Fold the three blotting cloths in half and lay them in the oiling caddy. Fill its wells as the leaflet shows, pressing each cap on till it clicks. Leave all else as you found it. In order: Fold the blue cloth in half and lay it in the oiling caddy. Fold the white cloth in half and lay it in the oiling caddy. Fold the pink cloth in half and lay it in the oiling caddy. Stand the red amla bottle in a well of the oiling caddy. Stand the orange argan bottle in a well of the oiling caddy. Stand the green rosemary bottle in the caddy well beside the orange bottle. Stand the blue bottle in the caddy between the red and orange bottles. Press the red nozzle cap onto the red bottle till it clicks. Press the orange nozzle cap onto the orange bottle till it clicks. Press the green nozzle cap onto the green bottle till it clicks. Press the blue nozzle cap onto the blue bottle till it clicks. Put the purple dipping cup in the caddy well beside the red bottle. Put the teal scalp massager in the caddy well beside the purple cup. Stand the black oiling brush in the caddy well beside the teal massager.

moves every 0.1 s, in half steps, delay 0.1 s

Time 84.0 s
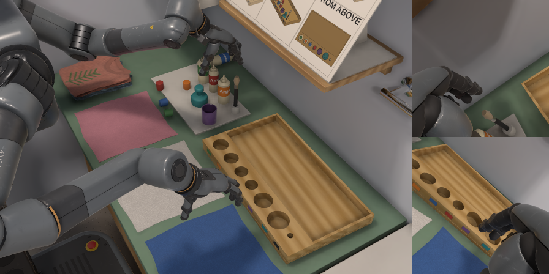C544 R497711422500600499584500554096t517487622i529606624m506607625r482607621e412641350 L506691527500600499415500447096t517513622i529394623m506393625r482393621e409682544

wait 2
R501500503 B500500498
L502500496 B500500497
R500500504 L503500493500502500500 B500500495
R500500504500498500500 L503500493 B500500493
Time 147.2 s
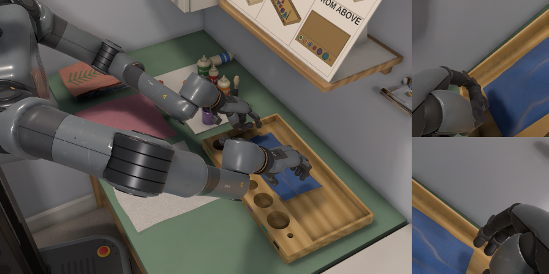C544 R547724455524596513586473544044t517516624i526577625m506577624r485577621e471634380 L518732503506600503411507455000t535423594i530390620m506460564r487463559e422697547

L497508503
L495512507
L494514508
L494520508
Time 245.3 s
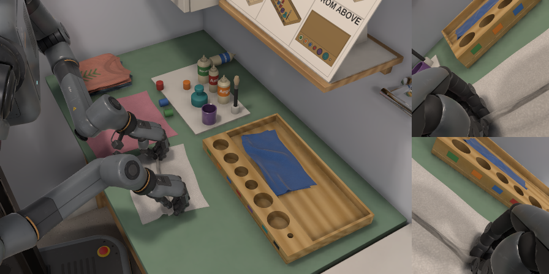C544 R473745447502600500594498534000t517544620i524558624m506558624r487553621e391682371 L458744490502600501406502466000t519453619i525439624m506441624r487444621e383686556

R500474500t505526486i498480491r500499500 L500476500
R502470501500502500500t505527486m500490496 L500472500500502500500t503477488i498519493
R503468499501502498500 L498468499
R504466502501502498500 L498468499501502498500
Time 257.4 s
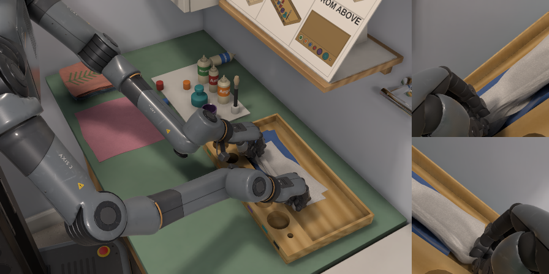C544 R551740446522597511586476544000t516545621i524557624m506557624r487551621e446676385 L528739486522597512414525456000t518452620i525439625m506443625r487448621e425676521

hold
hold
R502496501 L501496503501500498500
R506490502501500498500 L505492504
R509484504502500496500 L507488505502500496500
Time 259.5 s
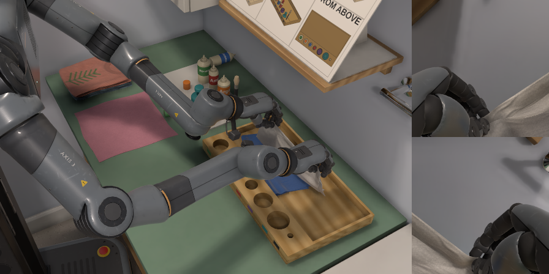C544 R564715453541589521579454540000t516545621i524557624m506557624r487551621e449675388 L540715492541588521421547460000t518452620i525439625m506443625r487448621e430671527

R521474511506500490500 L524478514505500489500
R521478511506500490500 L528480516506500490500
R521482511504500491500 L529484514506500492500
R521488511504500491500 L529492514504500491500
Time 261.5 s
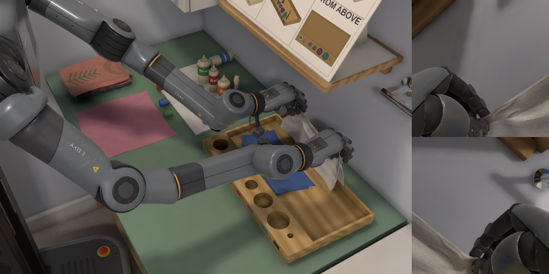C544 R578711460556578529569437535000t516545621i524557624m506557624r487551621e452677406 L558713501556578529431563464000t518452620i525439625m506443625r487448621e437662515

hold
hold
hold
R498500499 L500502500e505496504
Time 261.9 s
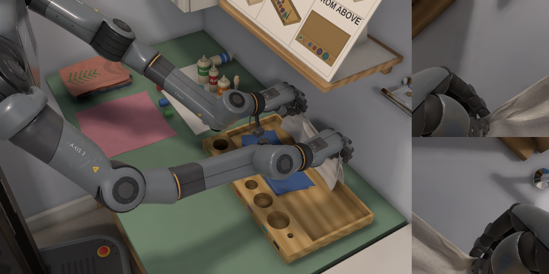C544 R578711460556578529570437535000t516545621i524557624m506557624r487551621e452677406 L558713501556578529431563464000t518452620i525439625m506443625r487448621e437662515

R496502498 L500506500e504494500
R494502498 L500510500e500496489
R494502498499500502500 L499514497e498498478
R491506496 L499518497e497498466
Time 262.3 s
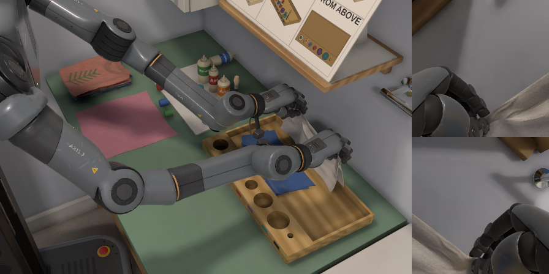C544 R577712459556578528570438535000t516545621i524557624m506557624r487551621e452678406 L558715501556578529431563464000t518452620i525439625m506443625r487448621e438662514

R489508495 L500518496e495498459
R489510495499500502500 L498518495e493500469
R489510495 L498514499e495502485
R487514495499500502500 L496510500e499502502
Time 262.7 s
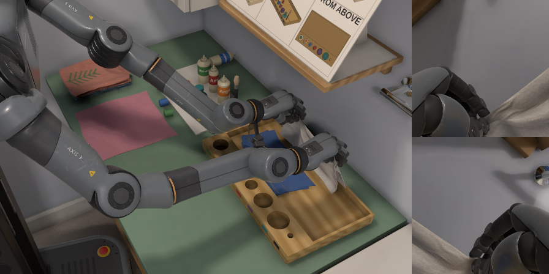C544 R574714458555579528571439535000t516545621i524557624m506557624r487551621e450679404 L557720500556578529430563465000t518452620i525439625m506443625r487448621e437661507

R485516494 L489514495499500502500
R486516492497500501500 L485516494
R488514493 L485512494499500502500
R486514492499500502500 L486510492498500504500
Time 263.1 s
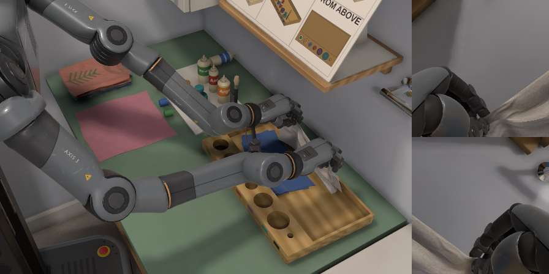C544 R572717457554580527571440536000t516545621i524557624m506557624r487551621e448681403 L556723499555578528430562464000t518452620i525439625m506443625r487448621e437662509

R486514492498500504500 L485508494e508490527
R486514492 L485506494499500502500e508490527
R485514494499498502500 L485506494499500502500
R484514491498500504500 L483506493498500504500
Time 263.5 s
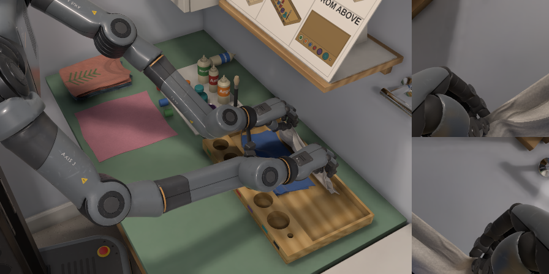C544 R568721455552581526572441537000t516545621i524557624m506557624r487551621e445682401 L552725498553580528429560464000t518452620i525439625m506443625r487448621e439660515

R486512492 L484506491
R486514492498500504500 L484506491498500504500
R485514494 L483508493
R486514492498500504500 L483508493498500504500
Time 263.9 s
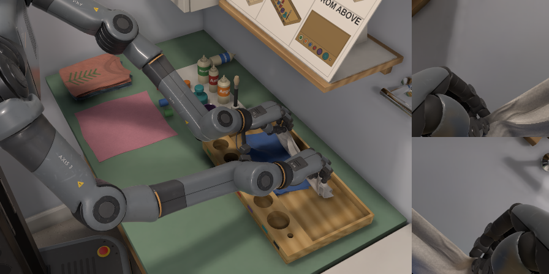C544 R565724453550583525574444538000t516545621i524557624m506557624r487551621e443683399 L548726496551582527427558463000t518452620i525439625m506443625r487448621e439660519

R486514492498500506500 L484508491497500503500
R486514492498500506500 L483508493497500503500
R486514492498500506500 L483508493498500504500
R486514492498500506500 L484510491498500506500
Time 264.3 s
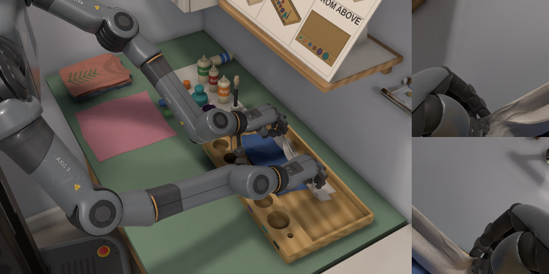C544 R562727452547585524576447538000t516545621i524557624m506557624r487551621e442683396 L544728494550583525426556462000t518452620i525439625m506443625r487448621e439660522

R486512492498500506500 L484510491498500506500
R488512493496498505500 L483508493498500506500
R488512493496498505500 L483508493498500506500
R488512493497500507500 L483510493497500507500
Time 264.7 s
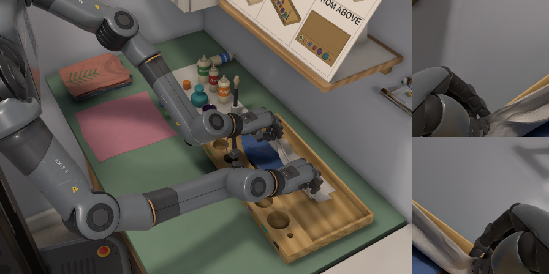C544 R559730450544587522577451540000t516545621i524557624m506557624r487551621e441683393 L541730492546586524424552461000t518452620i525439625m506443625r487448621e439660524

R488514493497500507500 L484510491494498508500
R487512495497500507500 L486510492494498508500
R488512493497500507500 L485510494497500507500
R490512494495500507500 L483510493497500507500e501494509
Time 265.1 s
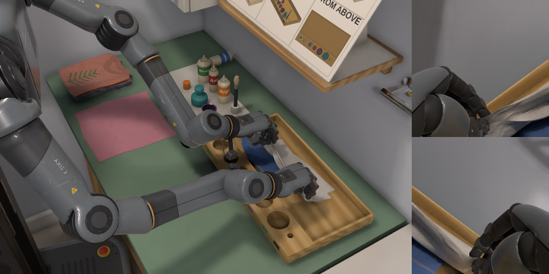C544 R556733449539590520580456541000t516545621i524557624m506557624r487551621e441682390 L537732490541589521421546459000t518452620i525439625m506443625r487448621e438661525

R490512494495500507500 L483512493496500509500
R490512494496500509500 L485512494494500508500
R491512496496500509500 L484510491494500508500
R492510494494500508500 L484510491495500511500
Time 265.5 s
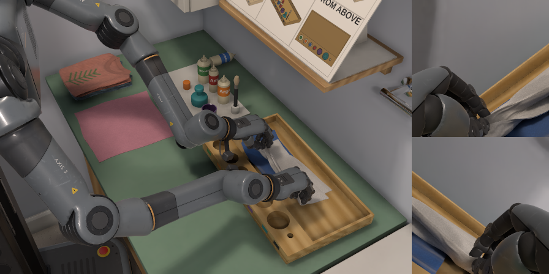C544 R554736447534592518582462542000t516545621i524557624m506557624r487551621e441680388 L534735489536592518419540458000t518452620i525439625m506443625r487448621e438661527

R492512494494500508500 L485510494495500511500
R493512497496500509500e516484487 L485510494494500510500
R493510497496500509500e516482487 L485510494494500510500
R493510495494500508500e512486492 L488510493495500511500
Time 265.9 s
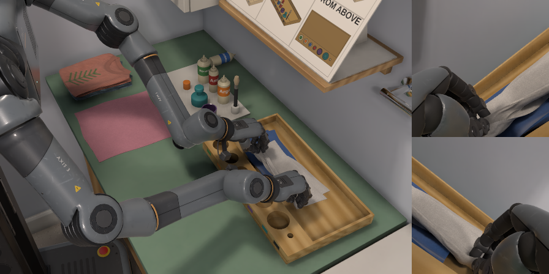C544 R552739446527595514585470543000t516545621i524557624m506557624r487551621e444678385 L530737487527595514415531457000t518452620i525439625m506443625r487448621e438661528

R495508496494500508500e510490496 L490508494496500509500
R496506498 L491506496
R496504498498500504500 L494504500498500504500
L496502498
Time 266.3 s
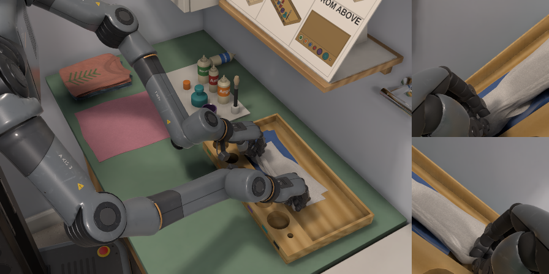C544 R550740446522597511586475544000t516545620i524557624m506557624r487551621e446676384 L527739485522597512414525456000t518452620i525439625m506443625r487448621e438661529

R498502499
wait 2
Rt505523488i498481492m500491495r500502500 Lt503479488i498519492m500510495r500498500
Rt503506497i500494497m500501498r499510501 Lt500496497i499508497m500500498r499491501
Rt501482503i501510500m500513500r498517501 Lt499519503i501493500m500488500r498483501
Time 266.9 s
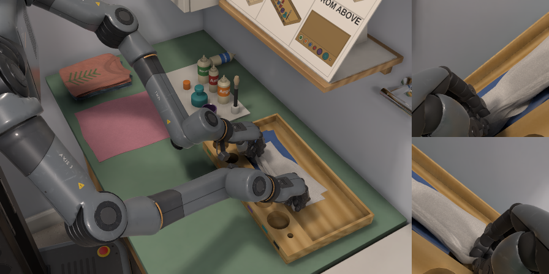C544 R550740446521597511587476544000t516545620i524557624m506557625r487551621e446675384 L527739485521597512414524456000t518452620i525439625m506443625r487448621e438661529

Rt501474503i502517500m500517500r498520500 Lt498529504i501486500m500484500r498480500
Rt501469503i502518500m500516500r499513499 Lt499532503i502484500m500483500
Rt501467502i501511500m500508500r499509499 Lt499522502i501490500m500491500r499492499
Rt501467501i500503500 Lt498521501i500497500
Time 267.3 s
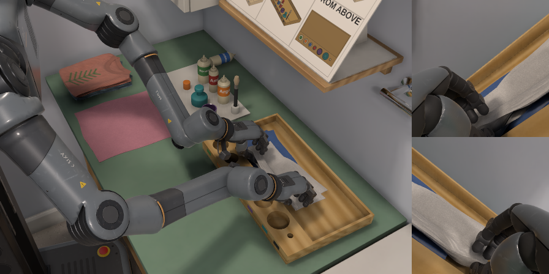C544 R551740446522597511586476544014t517539621i526569624m506570624r485569621e447675385 L528739486522597512414525456018t518465622i526430625m506431625r485430622e438661529

R487512490t501467501 Lt497520501
Rt501466501 L490506492t497522501i500501500
Rt501467500 Lt496524502
Rt500468500 Lt496526502
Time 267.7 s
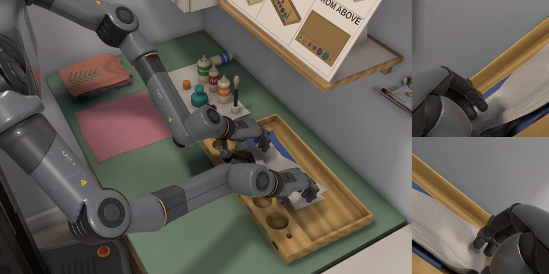C544 R552737447522597511586476544031t518528621i526575624m506575624r485575621e448674384 L528738487522597512414525455030t519472621i526424625m506425624r485425621e438661529

Rt500468499 L489510489t496527501
Rt500468499 Lt495527501
Lt495527500
Rt500469499 Lt495528500
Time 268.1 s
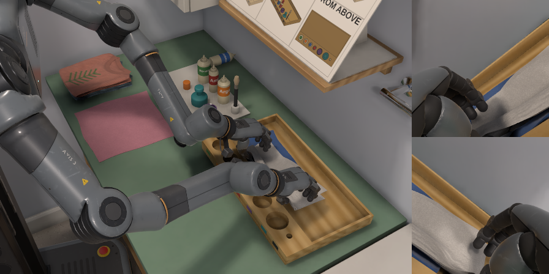C544 R553737447522597511586476544034t518524622i526575624m506575624r485575621e448674384 L529738487522597512414524455034t518476623i526425624m506425625r485425621e438660529

Rt500471500 Lt495529499
Rt501473500 Lt496529499
Rt501476499 Lt496530498
R482528486t501478499 L483514489t496530498
R485528489500500500500t500481499 Lt497529498
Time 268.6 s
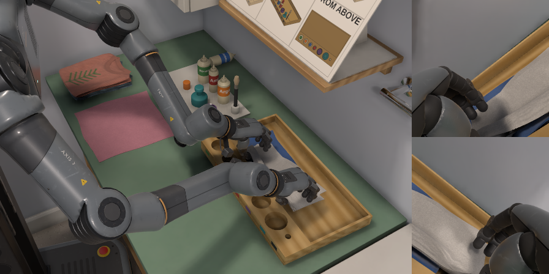C544 R552737447521597511586476544036t519523622i526575624m506575624r485575621e448674384 L529737487522597512414524455038t516479623i526425624m506425625r485425621e438660529

Rt500481499 Lt497528498
Rt500483499
Rt500482500
Rt499482501 Lt497526498
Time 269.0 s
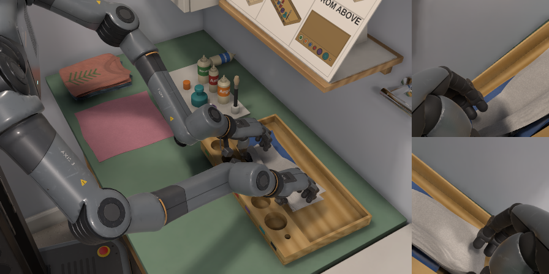C544 R552737447521597511586477544034t519525620i526575624m506575624r485575621e448674384 L529737487522597512414524455039t517480623i526425624m506425625r485425621e438660529

Lt497524498
Lt498522498
L484516487t498520498
Rt499481501 Lt498519498
Lt498518499
